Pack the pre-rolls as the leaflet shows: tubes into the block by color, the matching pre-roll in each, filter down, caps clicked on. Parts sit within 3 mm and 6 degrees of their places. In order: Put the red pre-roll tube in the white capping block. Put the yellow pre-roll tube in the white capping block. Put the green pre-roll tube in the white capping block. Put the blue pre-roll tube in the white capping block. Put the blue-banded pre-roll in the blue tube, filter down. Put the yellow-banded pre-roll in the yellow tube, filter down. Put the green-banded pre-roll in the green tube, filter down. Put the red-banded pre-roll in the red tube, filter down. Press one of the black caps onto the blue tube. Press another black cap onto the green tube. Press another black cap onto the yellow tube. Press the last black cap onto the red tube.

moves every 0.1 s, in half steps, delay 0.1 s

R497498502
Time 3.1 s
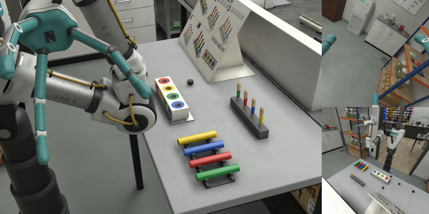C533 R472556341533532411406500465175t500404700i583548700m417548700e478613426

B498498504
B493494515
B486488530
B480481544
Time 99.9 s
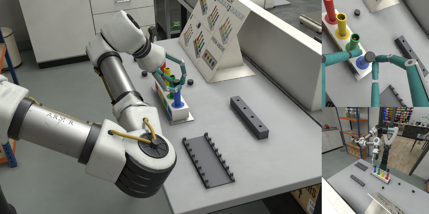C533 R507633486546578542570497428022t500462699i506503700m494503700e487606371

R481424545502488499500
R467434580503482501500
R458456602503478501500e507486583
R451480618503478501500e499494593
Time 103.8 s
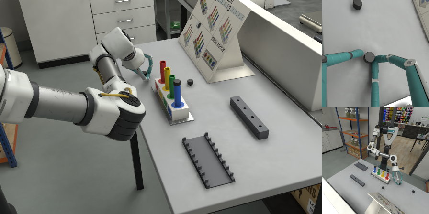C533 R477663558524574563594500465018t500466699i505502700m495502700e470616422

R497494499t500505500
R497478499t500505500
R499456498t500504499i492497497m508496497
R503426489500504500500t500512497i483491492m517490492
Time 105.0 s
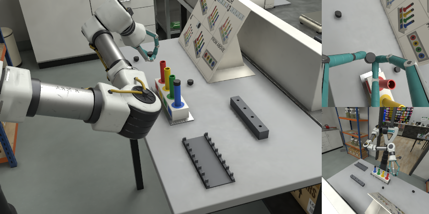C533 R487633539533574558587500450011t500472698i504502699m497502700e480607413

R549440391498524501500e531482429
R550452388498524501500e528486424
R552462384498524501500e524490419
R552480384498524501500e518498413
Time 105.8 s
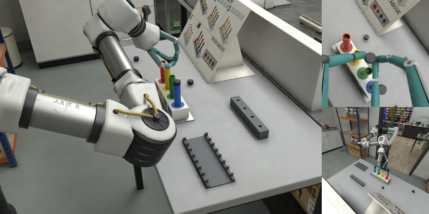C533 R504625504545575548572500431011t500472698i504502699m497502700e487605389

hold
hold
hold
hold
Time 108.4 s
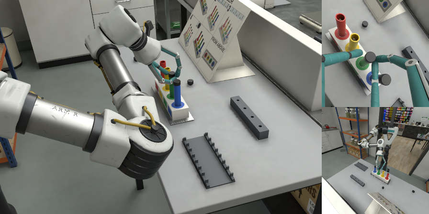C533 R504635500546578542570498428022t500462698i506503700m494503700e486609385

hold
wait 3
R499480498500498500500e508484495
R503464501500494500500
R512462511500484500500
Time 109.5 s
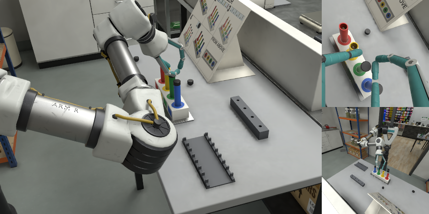C533 R507630505538578549580499440022t500462699i506503700m494503700e488604384

R541530573504452500500e506488506
R542538575504452500500e505486516
R546544577506452498500
R546550577506452498500
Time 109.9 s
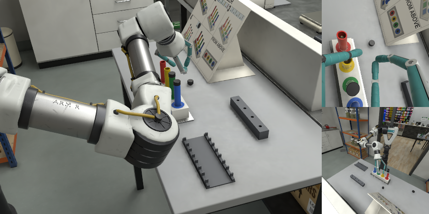C533 R513635517524577559593500463022t500462699i506503700m494503700e489602386

R546554580506452498500
R544560581506454498500
R542566578504456500500
R536568565504462500500
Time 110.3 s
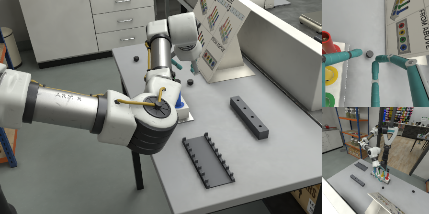C533 R520645530507576565599501488022t500462699i506503700m494503700e489601394

R528560551503468498500
R516542533
hold
R502506506502496499500
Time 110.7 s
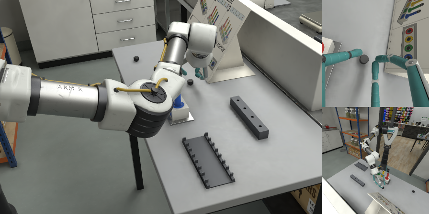C533 R524654538497575566600501504022t500462699i506503700m494503700e486600406

hold
R497498499
hold
hold
hold
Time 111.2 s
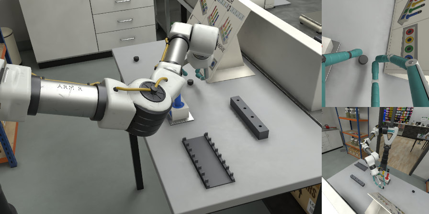C533 R524654538496574567600500505022t500462699i506503700m494503700e486600407

R492514498499500498500
R487530499
R487540499
R490540499
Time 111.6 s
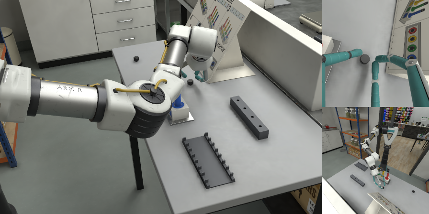C533 R523657538496574567600500506022t500462699i506503700m494503700e485601407

R492532498e495510503
R490522499e498504501
hold
hold
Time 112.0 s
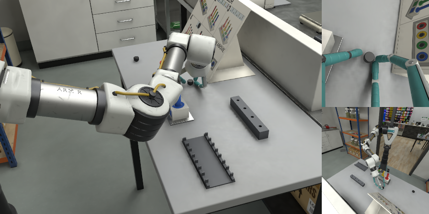C533 R522663538496575567600500505022t500462699i506503700m494503700e484603407

hold
R496498500
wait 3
Rt500505500i496498500m504498500
hold
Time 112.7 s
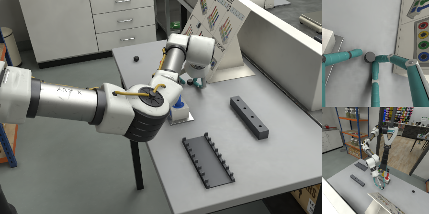C533 R522663538497575567600500505022t500462699i506503700m494503700e484603406

Rt500505500
R497494499t500505500
R497476499
R493454497500504500500t500501500i496499498m504499498
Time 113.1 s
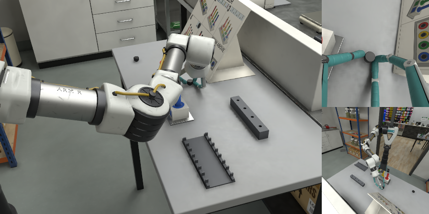C533 R522663538497575567600500505016t500469699i505502701m495502701e484603406

R484420489500520500500t500507498i487493494m513493494
R468396475498538501500t500515496i478488489m522488489
R448380459498558501500t500521494i472484485m528485485
R434374444498574501500
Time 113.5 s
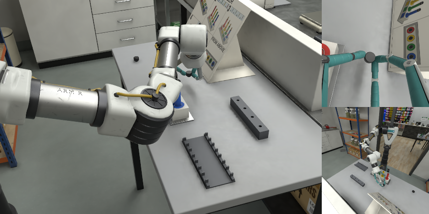C533 R520651536504575566600500493012t500471699i504501700m496501700e486602402

R421378434500588500500m528485485
R416384427502594499500
R414404427502596499500e485516533
R418424429502594499500e480514555
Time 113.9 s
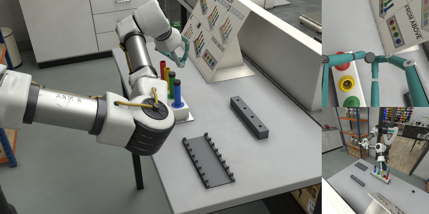C533 R510633525532576557587500451012t500471698i504501700m496501700e487604396

R431462439500582500500e476518560
R445490454500564500500e475522551
R465506470498542501500
hold
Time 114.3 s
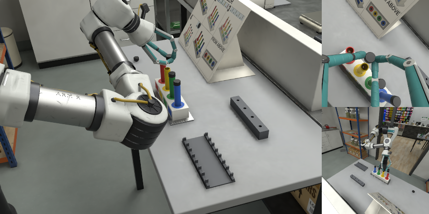C533 R501627514553575539559501419012t500471698i504501700m496501700e484607404

hold
hold
hold
hold
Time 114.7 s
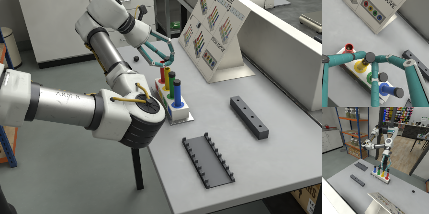C533 R500628513555576535554500416012t500471698i504501700m496501700e482608407

R493512500494500502500
R490522499490500504500
R490526499
R493522500
R497520499
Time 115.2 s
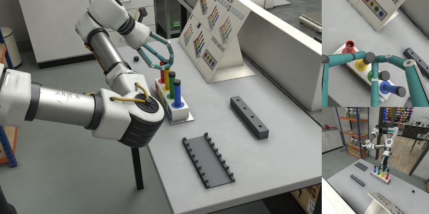C533 R499630513554578532554498416012t500471698i504501700m496501700e481608408

R497518499
R498520501
R497520499
R497516499
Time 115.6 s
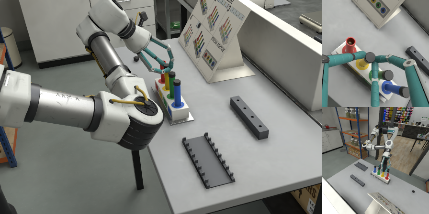C533 R499634512554578532554498416012t500471698i504501700m496501700e481610407

hold
R498506501i472485485
R498500501e505492497
hold
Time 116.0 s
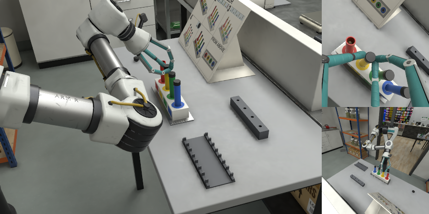C533 R499634512554578533554498416011t500471698i504501700m497501699e480611407

hold
hold
hold
Rt500491500i501502500m498502500
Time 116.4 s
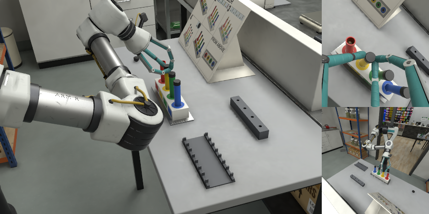C533 R499634512554578532554498416011t500471698i504501700m497501699e481610407

hold
Rt500490500m498502500
Rt500494501
Rt500499501
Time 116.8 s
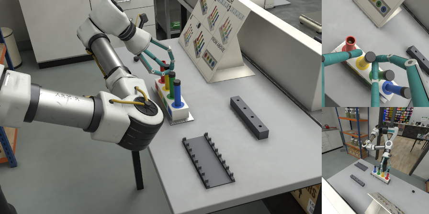C533 R499635512554578532554498416022t500461698i506503700m494503700e481610407

hold
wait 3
R497478499
R498458501500496500500
R489440524500488500500
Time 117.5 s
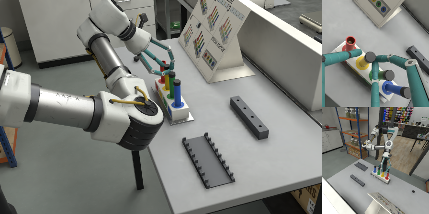C533 R499634512554578532554498416022t500461699i506503700m494503700e481610407

R477440554502478499500e507466533
R464460586502470499500e499470548
R458484609502466499500e490476556
R452508620503464498500e481488557
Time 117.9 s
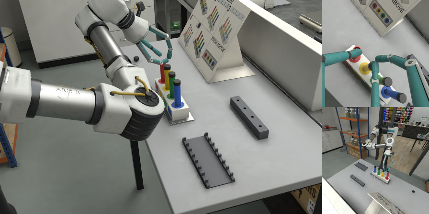C533 R497626519551578537561498421022t500461699i506503700m494503700e482605412

R453524624504466500500e475494558
R452536622504466500500e471498556
R454542621504468500500e468500558
R454546621504468500500e464500558
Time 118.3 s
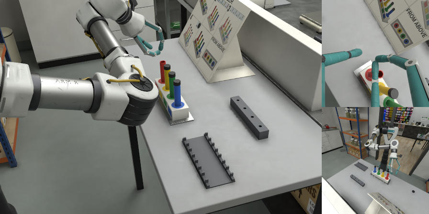C533 R490629539543577547575499434022t500461699i506503700m494503700e478603422

R454550619504468500500e462500559
R454552619503468498500e457500563
R456554618503470498500e452498563
R456558618503470498500e446496567
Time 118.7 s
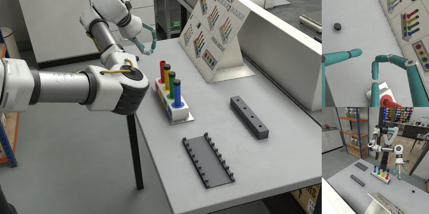C533 R482637559534577554585499447022t500461699i506503700m494503700e472603432

R456560618504470500500e440494571
R456560615504470500500e433490573
R457560612504472500500e425486573
R462552597504476500500
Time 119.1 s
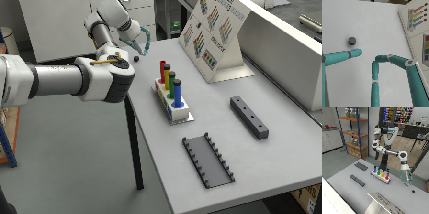C533 R475646578525576560592500462022t500461699i506503700m494503700e462602444

R469544579503480498500
R480526551503486498500
hold
hold
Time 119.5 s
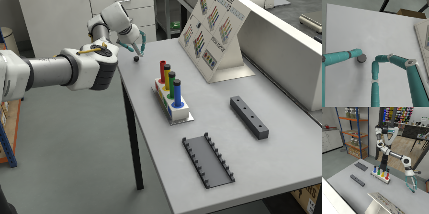C533 R470654592518575564596500473022t500461699i506503700m494503700e452599454

hold
hold
hold
R491516496
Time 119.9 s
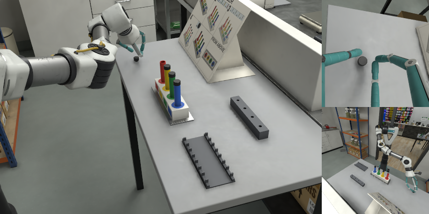C533 R469655593517574564597499474022t500461699i506503700m494503700e451599454

R486530492501498502500
R486542492
R491540494
R492532498
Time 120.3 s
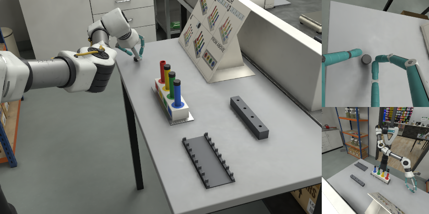C533 R468659592516574565597500475022t500461699i506503700m494503700e450601454

R491522501
hold
R494504499
hold
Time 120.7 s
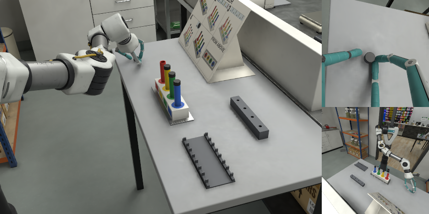C533 R467663593516574565597500475022t500461699i506503700m494503700e448603454

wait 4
R499498498
hold
hold
Rt500504501i496498500m504498500
hold
Rt500505500
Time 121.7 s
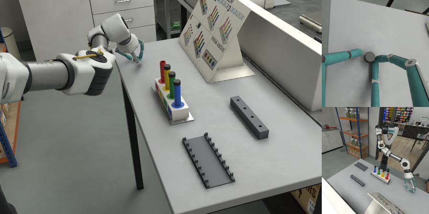C533 R467663592516574565597500475021t500462699i506503700m494503700e448603454

R498494497t500506500i497499499
R498476497500502500500t500506500
R501452490500506500500t500505500e521486492
R513430464500512500500t500507498i488494495m512494495e548488472
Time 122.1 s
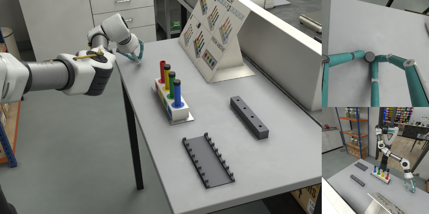C533 R467662592516574565597500475015t500469700i505502701m495502701e449603453

R524418433500520500500t500514495i478488489m521488489e570496449
R539416404500526500500t500521493i471484484m528484484e579506431
R544418390500528500500t500520494e578510425
R549424382498530501500e573508421
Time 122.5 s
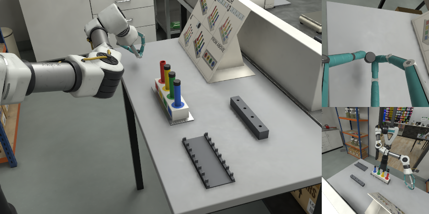C533 R471651584522574563594500467012t500471698i504501700m496501700e458603447

R550428376497530499500e567506422
R552434375497530499500e561504424
R552436373497530499500e555504423
R552442373498530501500e551502423
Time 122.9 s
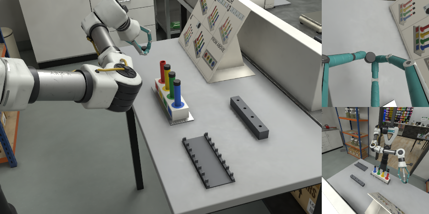C533 R479640565532575559588500452011t500472698i504501700m497501700e469604434

R552444373498530501500e546502424
R554452372498530501500e542502424
R553458374497530499500e537502424
R547472387497526499500e530504431
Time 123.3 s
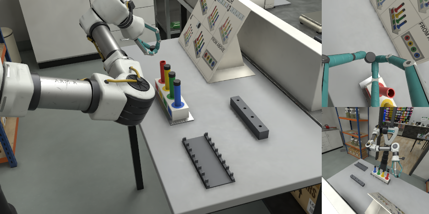C533 R489631544540575553579501439011t500472698i504501700m497501700e477605421

R539484407497522499500e521506444
R524494440e512506462
R511498469498508501500e506502480
hold
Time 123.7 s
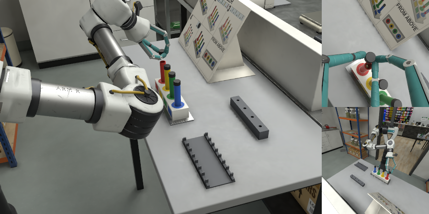C533 R496628528546575547571500429011t500472698i504501700m497501700e481606411

hold
R496498500499502498500
hold
hold
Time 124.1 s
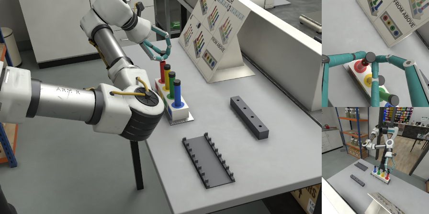C533 R497628526547575546570500428011t500472698i504501700m497501700e482606411

R497496499500500500500
R497498499
R494506499496500500500
R489516497491500501500
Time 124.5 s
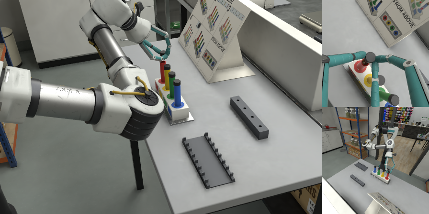C533 R497628526547575545569500428011t500472698i504501700m497501700e482606411

R490522499
R493520500494500502500
R494520499
R496518500
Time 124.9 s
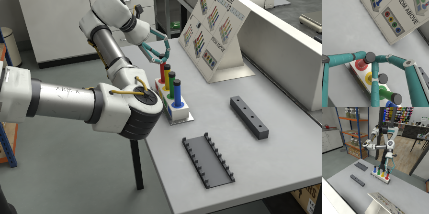C533 R496631526547577543569497428011t500472698i504501700m497501700e481607412

R496520500
R496520500
R497514499
hold
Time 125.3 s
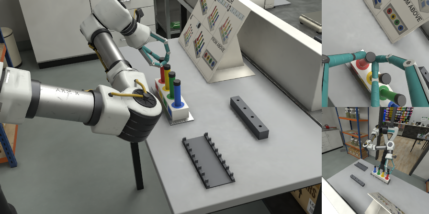C533 R496634526547578542569498428011t500472698i504501700m497501699e480608412

R498504501
R498498501m527485486
hold
R497498499
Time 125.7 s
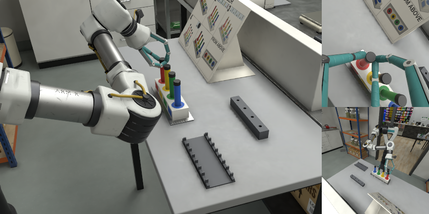C533 R496634526547578543569498428011t500472698i504501700m497501699e480608411

hold
hold
Rt500491500i501502499m498502500
hold
Rt500490500m498502500
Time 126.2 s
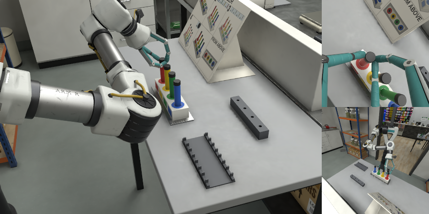C533 R496634526547578542569498428015t500468698i505502700m496502700e480608411

Rt500494501i500501500
Rt500499501
hold
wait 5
R497496502
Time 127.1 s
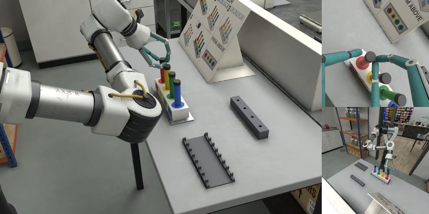C533 R496634526547578542569497428022t500462699i506503700m494503700e480608411

hold
hold
R497482499t500511501i518510500m482510500e508488497
R498464497e512480500
R494436490502500499500t500508500e514474500
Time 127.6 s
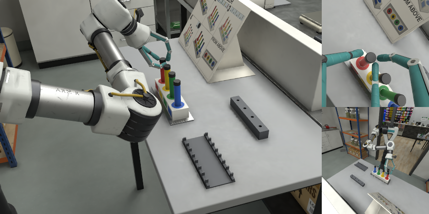C533 R496633526547578542569497428031t500468700i515508700m486508700e480608412

R483414485504500500500e515470502
R472400478506500498500i501501500m499501500e515470502
R461398472506500498500e514470503
R461408472e512474504
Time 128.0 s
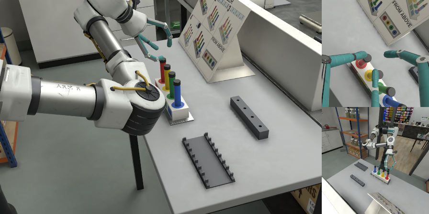C533 R494620523547576544570499428042t500473699i524514700m476513700e482604412

R465426475503500498500e508478505
R476452484
hold
R493490497500500500500
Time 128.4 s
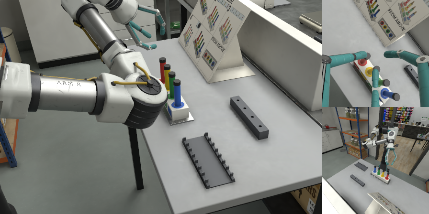C533 R489609520547575546570500428042t500473699i524514700m476513700e484600413

hold
hold
hold
hold
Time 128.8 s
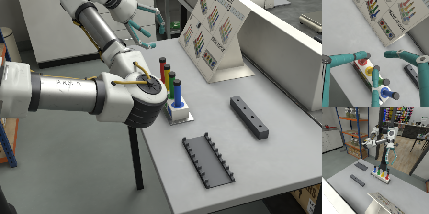C533 R489609520547575546570500428042t500473699i524514700m476513700e484599413

hold
hold
hold
hold
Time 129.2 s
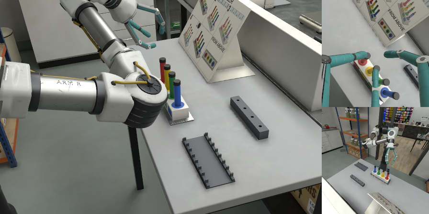C533 R489609520547575546570500428042t500473699i524514700m476513700e484599413

hold
hold
hold
hold
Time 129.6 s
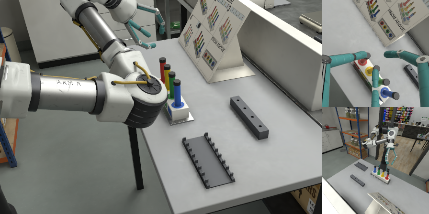C533 R489609520547575546570500428042t500473699i524514700m476513700e484599413

done
